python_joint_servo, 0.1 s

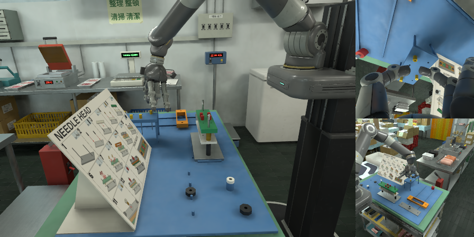R joints -26 48 -48 101 -103 -56 27, 671 -57 172, 22 11 -97, -43 90 0, 18, tips 0 -22 158, 30 123 159, 0 19 160, -30 122 159. Torso joints 884. Base. Camera 541 902 458, 1 -94 -35, -100 0 -3
arm.servo_j([-0.460, 0.839, -0.839, 1.759, -1.800, -0.979, 0.464])
arm.gripper.move(0.018)
arm.move_thumb(0.000, -0.022, 0.158)
arm.move_index(0.030, 0.123, 0.159)
arm.move_middle(0.000, 0.019, 0.160)
arm.move_ring(-0.030, 0.122, 0.159)
torso.move(0.884)
base.move(0.000, 0.000, 0.000)

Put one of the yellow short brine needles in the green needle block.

arm.servo_j([-0.451, 0.862, -0.819, 1.762, -1.779, -0.953, 0.436])
arm.gripper.move(0.019)
arm.move_thumb(0.000, -0.021, 0.158)
arm.move_index(0.030, 0.125, 0.156)
arm.move_ring(-0.030, 0.125, 0.156)
